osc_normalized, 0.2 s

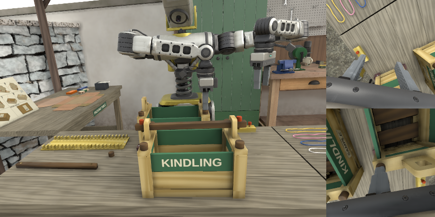R 369 82 183, 0 0 -100, -100 1 0, 0. L 339 299 257, 0 0 -100, 74 -67 0, 67. Base. Camera 1173 2 433, -95 -10 -30, -9 99 -7

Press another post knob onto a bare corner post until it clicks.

[0.000, -0.001, 0.029, 0.000, 0.000, 0.000, 0.98, 0.000, 0.000, 0.000, 0.000, 0.000, 0.000, -0.21, 0.000, 0.000, 0.000]
